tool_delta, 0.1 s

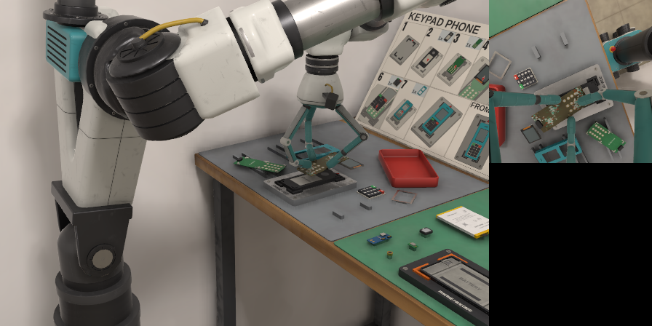R 133 511 1146, -2 100 -4, -92 -1 38, 36, tips 0 -26 168, 18 10 166, -23 15 168. Camera 537, 0 39 92, 100 1 0

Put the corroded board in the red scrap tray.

R470462495503498479485t500503498i499499500m504495498
